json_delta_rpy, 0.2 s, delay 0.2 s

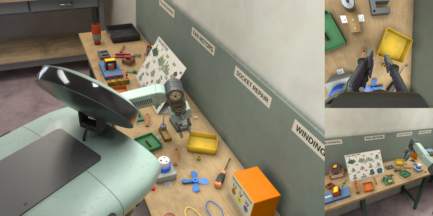R 701 88 119, 30 -6 -95, 75 -60 27, 28. Base. Camera -246 -538 1037, 64 51 -58, 64 -77 3

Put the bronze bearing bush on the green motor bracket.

{"arm": {"position": {"x": -0.9, "y": -29.1, "z": -24.2}, "rotation": {"roll": 1.6, "pitch": 5.3, "yaw": -0.7}}}
